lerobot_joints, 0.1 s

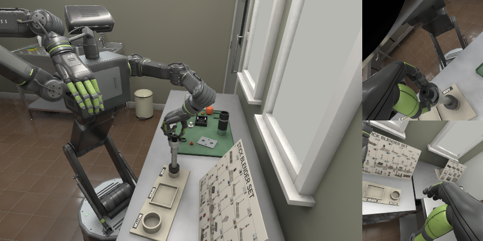R joints 3 137 29 116 120 -62 44, 392 -245 443, 0 0 -100, 100 0 0, 96, tips 15 -12 123, 21 106 124, 4 106 125, -13 107 122, -28 104 102. L joints 94 4 -88 43 126 -111 -111, 498 31 234, 0 0 -100, 93 38 0, 29, tips 15 -25 124, 24 -69 125, 6 -69 125, -10 -41 66, -22 -39 59. Torso joints 442. Base. Camera 953 -516 721, -53 68 -51, 78 63 3
{"right_j1.pos": 2.6, "right_j2.pos": 136.9, "right_j3.pos": 28.6, "right_j4.pos": 115.9, "right_j5.pos": 120.1, "right_j6.pos": -62.2, "right_j7.pos": 43.9, "right_grip.pos": 100, "right_thumb_x.pos": 14.9, "right_thumb_y.pos": -12.0, "right_thumb_z.pos": 123.1, "right_index_x.pos": 21.1, "right_index_y.pos": 105.6, "right_index_z.pos": 124.2, "right_middle_x.pos": 3.9, "right_middle_y.pos": 106.3, "right_middle_z.pos": 125.3, "right_ring_x.pos": -12.5, "right_ring_y.pos": 106.7, "right_ring_z.pos": 121.6, "right_little_x.pos": -28.2, "right_little_y.pos": 104.4, "right_little_z.pos": 102.2, "left_j1.pos": 94.5, "left_j2.pos": 4.3, "left_j3.pos": -88.2, "left_j4.pos": 42.5, "left_j5.pos": 125.6, "left_j6.pos": -111.1, "left_j7.pos": -111.4, "left_grip.pos": 30, "left_thumb_x.pos": 14.6, "left_thumb_y.pos": -24.8, "left_thumb_z.pos": 124.1, "left_index_x.pos": 23.9, "left_index_y.pos": -68.5, "left_index_z.pos": 125.4, "left_middle_x.pos": 6.3, "left_middle_y.pos": -68.7, "left_middle_z.pos": 125.0, "left_ring_x.pos": -9.8, "left_ring_y.pos": -40.7, "left_ring_z.pos": 65.7, "left_little_x.pos": -21.7, "left_little_y.pos": -39.4, "left_little_z.pos": 59.4, "t1.pos": 442.5, "forward.pos": 0.0, "left.pos": 0.0, "turn_left.pos": 0.0}

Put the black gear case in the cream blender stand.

{"right_j1.pos": 2.7, "right_j2.pos": 136.8, "right_j3.pos": 28.6, "right_j4.pos": 115.9, "right_j5.pos": 120.1, "right_j6.pos": -62.2, "right_j7.pos": 43.9, "right_grip.pos": 100, "right_thumb_x.pos": 14.9, "right_thumb_y.pos": -12.0, "right_thumb_z.pos": 123.1, "right_index_x.pos": 21.1, "right_index_y.pos": 105.6, "right_index_z.pos": 124.3, "right_middle_x.pos": 3.9, "right_middle_y.pos": 106.3, "right_middle_z.pos": 125.3, "right_ring_x.pos": -12.6, "right_ring_y.pos": 106.7, "right_ring_z.pos": 121.6, "right_little_x.pos": -28.2, "right_little_y.pos": 104.3, "right_little_z.pos": 102.2, "left_j1.pos": 95.0, "left_j2.pos": 4.0, "left_j3.pos": -87.9, "left_j4.pos": 41.9, "left_j5.pos": 125.6, "left_j6.pos": -111.8, "left_j7.pos": -111.3, "left_grip.pos": 30, "left_thumb_x.pos": 14.4, "left_thumb_y.pos": -24.7, "left_thumb_z.pos": 124.6, "left_index_x.pos": 23.9, "left_index_y.pos": -69.1, "left_index_z.pos": 125.3, "left_middle_x.pos": 6.4, "left_middle_y.pos": -69.1, "left_middle_z.pos": 125.1, "left_ring_x.pos": -9.8, "left_ring_y.pos": -40.7, "left_ring_z.pos": 65.8, "left_little_x.pos": -20.8, "left_little_y.pos": -38.7, "left_little_z.pos": 59.8, "t1.pos": 442.5, "forward.pos": 0.0, "left.pos": 0.0, "turn_left.pos": 0.0}
